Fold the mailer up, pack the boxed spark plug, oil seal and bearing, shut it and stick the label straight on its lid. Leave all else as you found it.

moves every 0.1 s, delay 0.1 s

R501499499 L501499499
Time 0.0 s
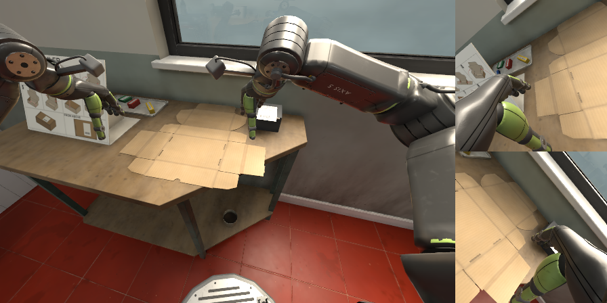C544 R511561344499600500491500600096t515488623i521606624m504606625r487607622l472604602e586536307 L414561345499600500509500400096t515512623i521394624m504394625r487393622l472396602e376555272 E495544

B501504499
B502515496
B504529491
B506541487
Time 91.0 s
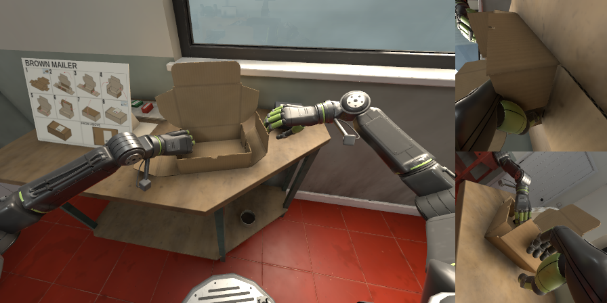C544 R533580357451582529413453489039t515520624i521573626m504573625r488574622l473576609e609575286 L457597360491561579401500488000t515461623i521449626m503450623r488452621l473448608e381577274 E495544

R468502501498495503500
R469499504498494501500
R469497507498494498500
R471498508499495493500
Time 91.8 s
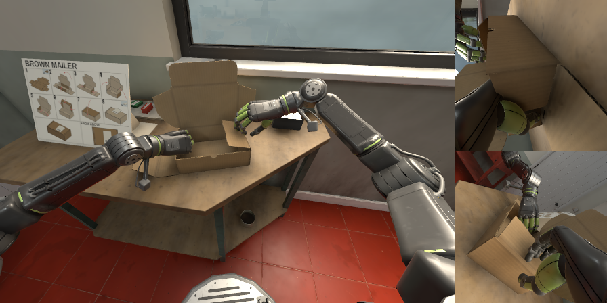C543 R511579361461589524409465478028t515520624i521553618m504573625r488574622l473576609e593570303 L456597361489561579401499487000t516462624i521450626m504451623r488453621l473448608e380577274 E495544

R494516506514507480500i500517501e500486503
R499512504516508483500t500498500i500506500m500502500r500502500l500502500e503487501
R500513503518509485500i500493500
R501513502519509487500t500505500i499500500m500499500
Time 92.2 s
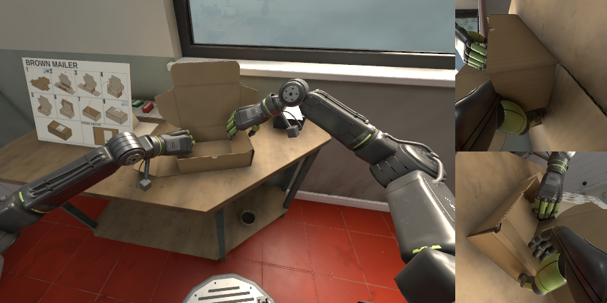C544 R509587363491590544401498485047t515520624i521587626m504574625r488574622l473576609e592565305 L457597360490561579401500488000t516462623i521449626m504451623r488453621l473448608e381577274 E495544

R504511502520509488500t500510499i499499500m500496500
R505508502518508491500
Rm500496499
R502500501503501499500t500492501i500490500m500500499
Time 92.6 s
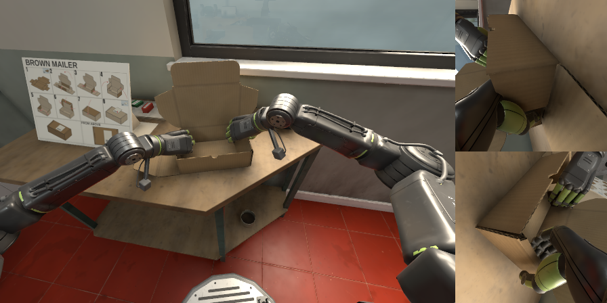C544 R510591365512574566401516500039t515527624i521585626m504575626r488576622l473578609e594564304 L457597360490561579401500488000t516462623i521449626m504451623r488453621l473448608e381577274 E495544

hold
hold
Rt500496500i500494499
Ri500494499
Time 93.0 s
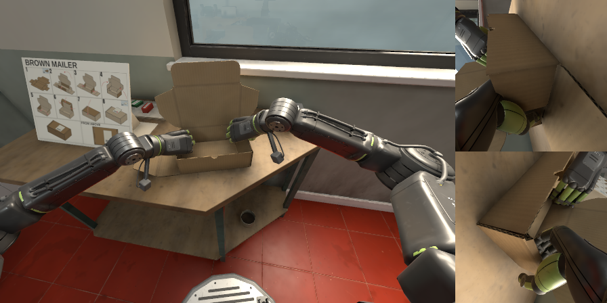C544 R510591365513572568401517501043t515520625i521579626m504575625r488576622l473578609e594565303 L457597360491561579401500488000t516462623i521449626m504451623r488453621l473448608e381577274 E495544

Ri500494499m500500501
Ri500494500
Ri500494499
R502500499502504496500
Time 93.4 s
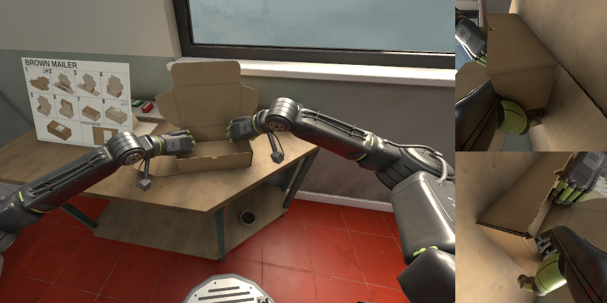C544 R510591365513572568402517501043t515518624i521577625m504575625r488576622l473578609e594565303 L457597360491561579401500488000t516461623i521449626m503450623r488452621l473448608e381577274 E495544

R505502498505510491500
R505504498506513488500 L500510498
R504507498505514488500i500495500
R503511499504513488500
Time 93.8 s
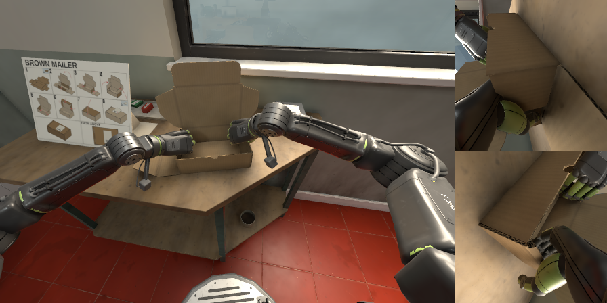C544 R512592364529566569405527514043t515518624i521576625m504575626r488576622l473578609e590564306 L457597360491561579401500489000t516461623i521449626m503450623r488452621l473448608e381577274 E495544

R501517500505511490500
R499517499504507493500t503503500
Rm500499499
Rt507507500
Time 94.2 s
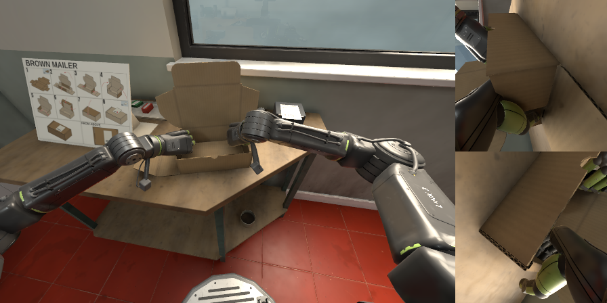C543 R513593365546559567412537528047t510514624i522575625m504576626r488576622l473578609e584564310 L457597361491561579401500488000t516461623i521449626m503450623r488452621l473448608e381577274 E495544

Rt507507501
Rt508508501
R499509499502500499500t508508501
R498502498500498501500t509509501m500498500
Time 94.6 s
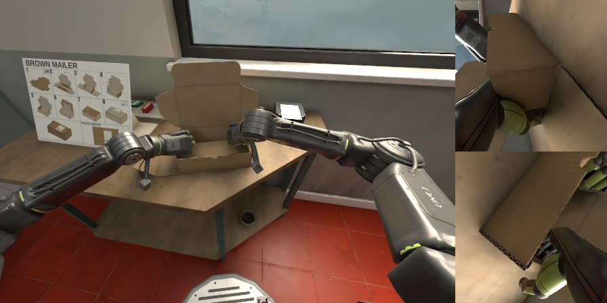C543 R513593365546559566411537528046t511515624i521575625m504576625r488576622l473578609e584564310 L457597361491561579401500488000t516461623i521449626m503450623r488452621l473448608e381577274 E495544

R498498497499496504500i500497500
R498497496497494508500
R499498495494491511500m500501500 Lt505463479r501504498
R500500495493489512500t500500499i500502500
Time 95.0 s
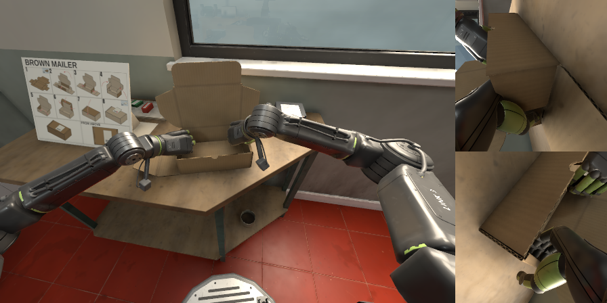C544 R513592363536566565407532519035t520523625i521572625m504574625r488576622l473578609e588564307 L457597360491561578401500489000t516461623i521449626m503450623r488452621l473448608e381577274 E495544

R501502496492489513500t496496500i500503500
R501502497491489514500t495495500i500503500
R501503497490489514500
R501503497490489514500t498502500i500497500m500498500r500497500l500497500
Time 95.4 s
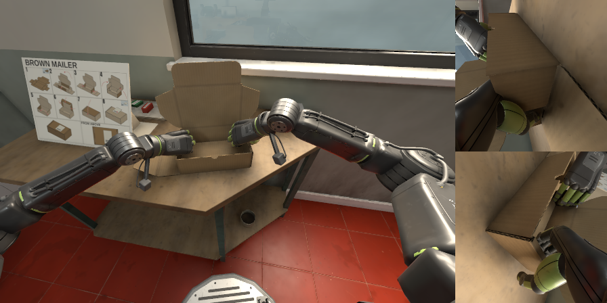C544 R512594361511579560401514500039t517521625i521574625m504576625r488576622l473578609e595566302 L457597360491561578401500489000t516461623i521449626m503450623r488452621l473448608e381577274 E495544

R500502498494492510500t499506500i500495500m500495500r500494500l500495500
R500500499498496504500i500495500l500495500
R499499499499499501500t500505500i500495500m500495500r500494500l500495500
Rt500505500i500495500m500495500r500494500l500495500
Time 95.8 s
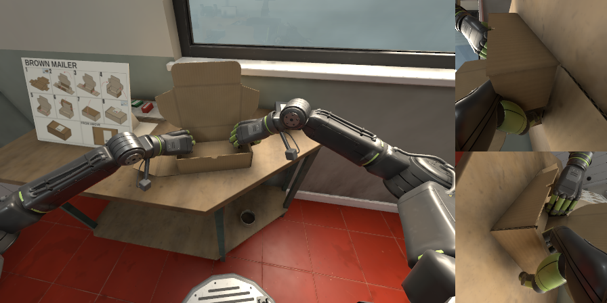C544 R511595360493585553401500487032t515524625i521570625m504572625r488571622l473574609e598569299 L457597360491561578401500489000t516461623i521449626m503450623r488452621l473448608e381577274 E495544

Rt500505500i500495500r500494500l500495500
Rt500505500i500495500m500495500r500494500l500495500
Rt500505500i500495500m500495500r500494500l500495500
Rt500505500i500495500m500495500r500494500l500495500
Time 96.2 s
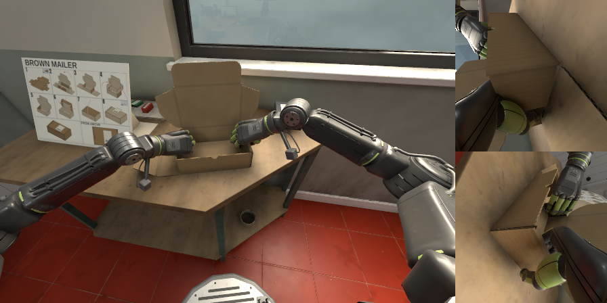C544 R511594360493585552401499488021t515530625i521565626m504566625r488564622l473568609e598569299 L457597360491561578401500489000t516461623i521449626m503450623r488452621l473448608e381577274 E495544

Rt500505500i500494500m500495500r500494500l500495500
Rt500505500i500494500m500495500r500494500l500495500
Rt500501500i500494500m500495500r500494500l500495500
Ri500494499m500495500r500499499l500495500
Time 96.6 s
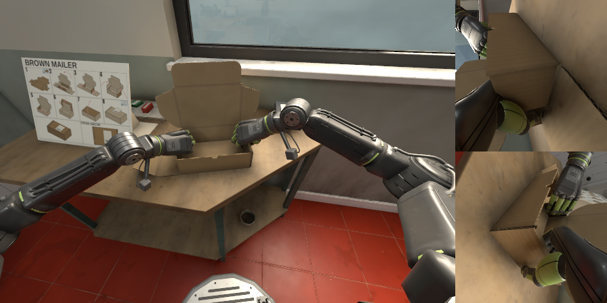C544 R511594360493585552401499488010t515534625i521558626m504560625r488557622l473562609e598569299 L457597360491561578401500489000t516461623i521449626m503450623r488452621l473448608e381577274 E495544

Ri500499499m500495500l500495500
Rm500495500l500495500
Rt500505499i500498500m500499500l500495500
Rt502521493i499489497m500496498r500498499
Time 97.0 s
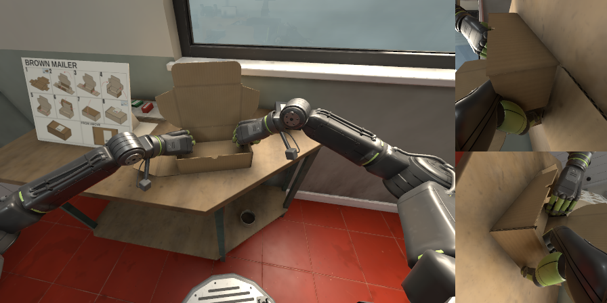C544 R511594360493585552401499488008t515533625i521556625m504555626r488556621l473556609e598569299 L457597360491561578401500489000t516461623i521449626m503450623r488452621l473448608e381577274 E495544

Rt504535484i498481493m501492495r500497499l500498499
Rt505542477i498478489m501489494r500496498l501497499
Rm501489494
Ri501477489m500488494r501496498
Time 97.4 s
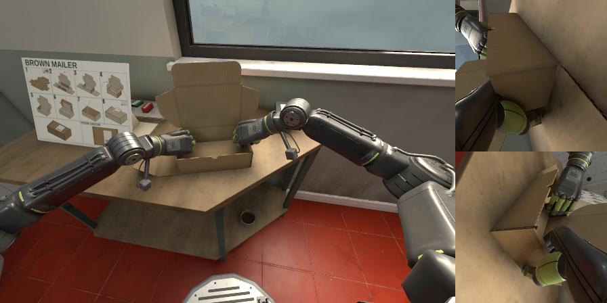C544 R511595360493585552401500487003t515536624i519554626m505555625r487555621l472554609e598569299 L457597360491561579401500489000t516461623i521449626m503450623r488452621l473448608e381577274 E495544

Rr501496499
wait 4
R500500501
hold
hold
R500501501 Lt503474489i499516493m501504498r500503499
R500503501 Lt501494498i500504499m500501500r500501500
R500505501 Lt500502500i500499500m500499500r500498500l500498500
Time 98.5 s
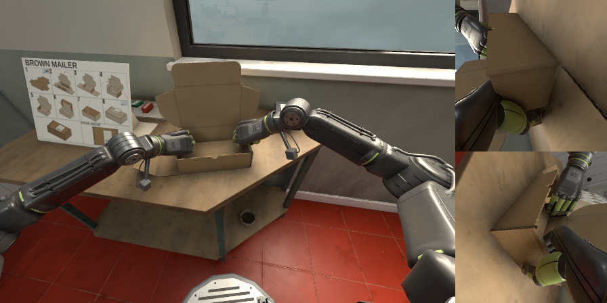C544 R511595360493585552401500487003t515536624i521554626m503555625r488555621l472554610e598569299 L457597360491561578401500488000t516461623i520449626m504450623r488452621l473448608e381577274 E495544

R500506501 Lt500503500i501495501m499496500r500496500l500496500
R500507501 Lt500506500i500492500m500493500r500491500l500491500
R500509501 Lt500517500i500479498m500485500r500477501l499482501
R501511501 Lt500519500i500485499m500485501r500481501
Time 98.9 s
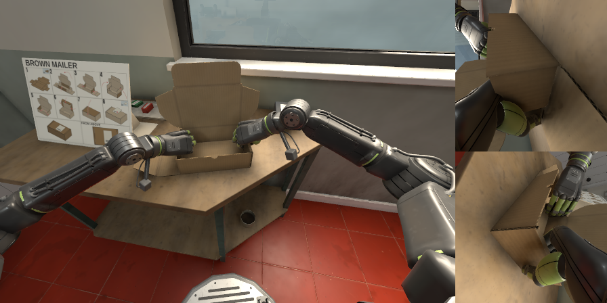C543 R511595360492584553401499487003t515536624i521554626m503554625r488555621l472554610e598569299 L457597360491562578401500489004t515465624i520445626m503446623r488448621l473444608e381577274 E495544

R501512501 Lt500517500i501489500m500487502r500488500
Lt500510499r500497499l501495500
Lt500505500m501497501
Lt500501500
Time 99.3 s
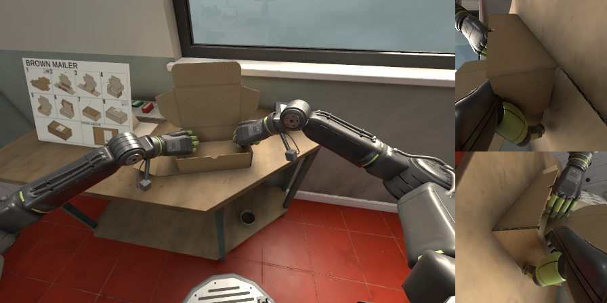C543 R511595360492584554401499487003t515536624i520554626m503554625r488555621l472554610e598569299 L457598360491562578401500489040t515485624i521429626m503430625r488430622l472429609e381577274 E495544

Lt500499501
L499507499t500490500i500506499m500502500r500506500l500507500
L500498491t501478497i499511497m500505498
L501487482503500500500t502475495i499513496m500506498
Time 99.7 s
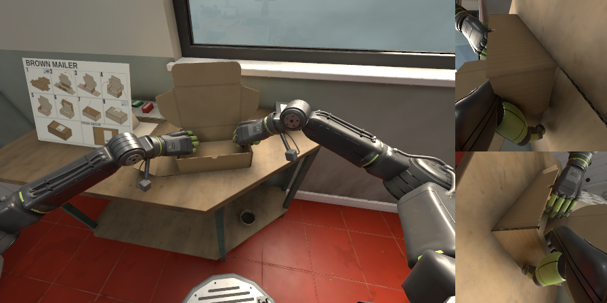C543 R511595360492584554401499487003t515536624i520554626m503554625r488555621l472554610e598569299 L457597360491562578401500489036t515482624i521432625m504431625r488432621l473430609e381577274 E495544

L500478480501500498500t501488498i500502499m500500499r499497501l499497501
L497472483496500497500t499511502i501486502m500489501r499487501l499488501
L494470487489501495500t498526504i501476503m500482502r500482500l500483500
L490470489483501492500t499524502i500479501m500484501r500485499
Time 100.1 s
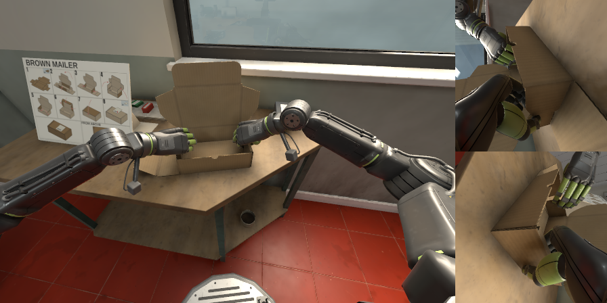C543 R511595360492584554401499487003t514536624i520554626m503554625r488555621l472554610e599569299 L457588351493565575401503489026t516471623i521432625m504428625r487427622l472426610e378573271 E495544

L486471491480501491500t500514501i500488500r500491499l501491499
L483473493479501490500l500495499
L478480494480501490500
L471488495482501491500
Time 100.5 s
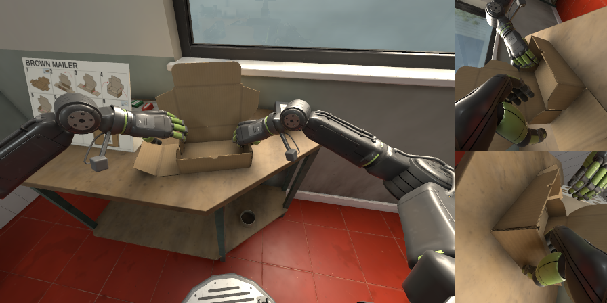C543 R511595360492584554401499487003t515536624i520554626m503554625r488555621l472554610e598569299 L450577346505585553402513488060t515490625i521416625m504415625r487415621l473414609e375565271 E495544

L464498496485502492500
L459506497487502493500
L456512498488501493500
L457513499489501493500
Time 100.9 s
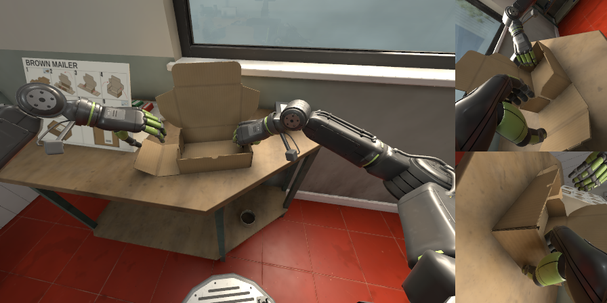C543 R511595360492584554401499487003t514536624i520554626m503554625r488555621l472554610e599569299 L435577343516593534403522487060t515491625i521416625m504415625r487415621l472413609e373564266 E495544

L473509499493501496500
L491503500
hold
L501500502
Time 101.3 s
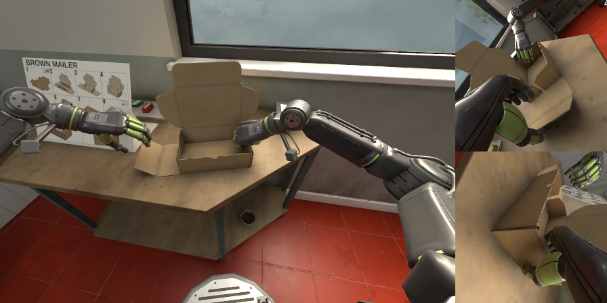C543 R511595360492584554401499487003t514536624i520554625m503554625r488555621l472554610e599569299 L425580342522594526405526486060t515491625i521416625m504415625r487415621l472413609e371565263 E495544

L502503502
L506514502500500501500e500502499
L511525502500500502500e500504498
L515526503499499502500
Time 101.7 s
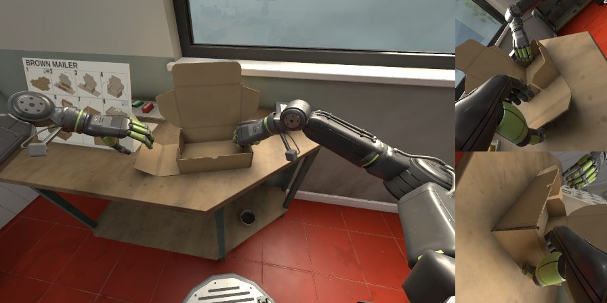C543 R511595360492584554401499487003t514536624i520554625m503554625r488555621l472554610e599569299 L427584342521594526404525486060t515491625i521416625m504415625r487415621l472413609e371566263 E495544

L519523503
L522517504500500501500
L524514504500500502500
L522512503
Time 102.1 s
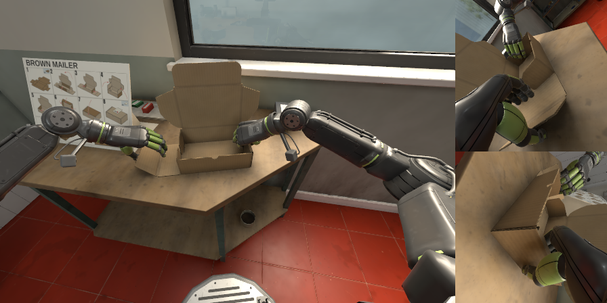C543 R511595360492584554401499487003t514536624i520554625m503554625r488555621l472554610e599569299 L435593344518595525404523485061t515491625i521416625m504415625r487415621l472413609e373569265 E495544

L518511503
L515505502500500498500
L513497502501501496500
L510489502501502494500
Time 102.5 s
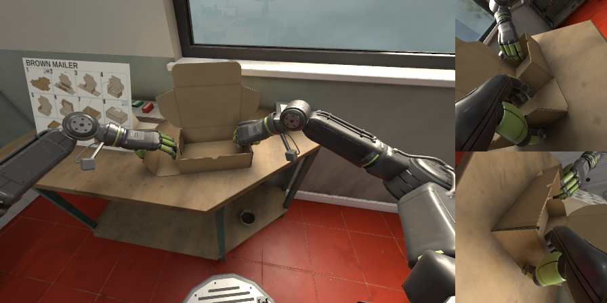C543 R511595360492584554401499487003t514536624i520554625m503554625r488555621l472554610e599569299 L442596344519595525404524485061t515491625i521416625m504415625r487415621l472413609e375571268 E495544

L508482502502502491500
L509477502503502489500t500496500i500501500r500503500l500504500
L511476502503502488500t500487500i500505500m500502500r500506500l500506500
L515478504502502490500t501471498i500512499m500506499
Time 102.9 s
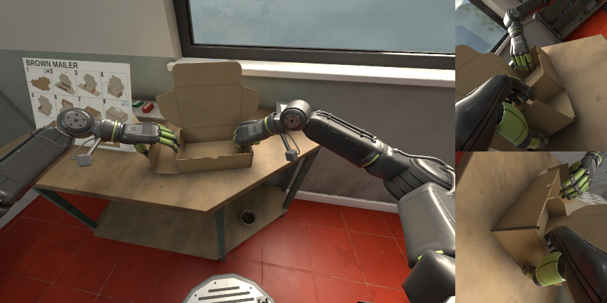C543 R511595360492584554401499487003t514536624i520554625m503554625r488555621l472554610e599569299 L446588345532591527407536489068t515499624i521416625m504415625r487417621l473415609e376573268 E495544

L518481505501502493500t502464496i499515499m500508499e506499510
L523485506t501472498i500508500m500504500e507496513
L527492507500501499500t501500500i500492501m500498501r500497500l500497500
L528499507499501501500t501510501i500488501
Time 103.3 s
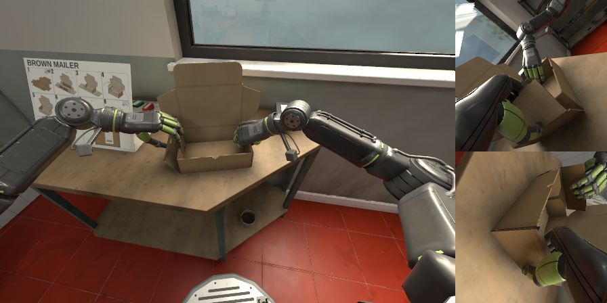C543 R512595361493584554401499488003t514536624i520553625m503554625r488555621l472554609e599569300 L453579346539587529410543491037t515477623i521428625m504422625r487421621l472419609e378571272 E495544

L524503506499500501500t500515501i500489500l500497500
L515506504t500514502i500495500l500499500
L505507503500500500500t500514502i500501500
Lt500515502
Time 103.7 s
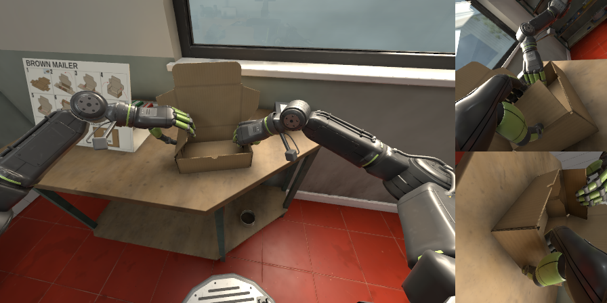C543 R511595361492584554401499487003t514536624i520553625m503554625r488555621l472554609e598569300 L460577347537588528409541490050t515482623i521415625m504419625r487418621l472415609e381570277 E495544

Lt500516501
hold
Lt500515500
hold
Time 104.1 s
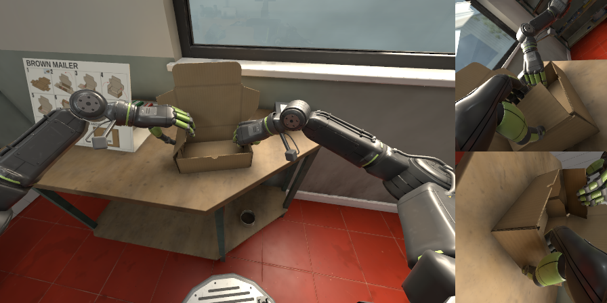C543 R511595361492584554401499487003t514536624i520553625m503554625r488555621l472554609e598569300 L460576347537588529409541491053t515486625i521418626m504419625r487418621l472415609e381570278 E495544

Lt501514500
Lt501512499
hold
Lt501508499
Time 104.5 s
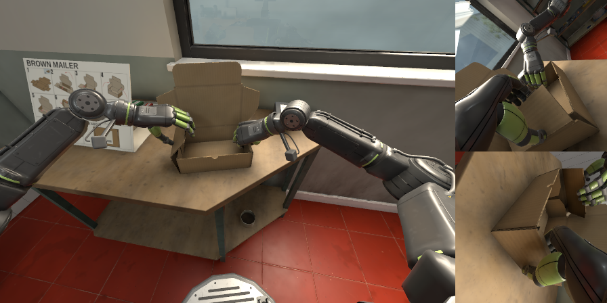C543 R511595361492584554401499487003t514536624i520553625m503554625r488555621l472554609e598569300 L460576347536589529409541490060t515493624i521418626m504419625r487418621l472415609e381569278 E495544

Lt501504500
Lt501501501
L494507503t501499501
L483499502t501501501i500501500m500501500r500501500l500502500
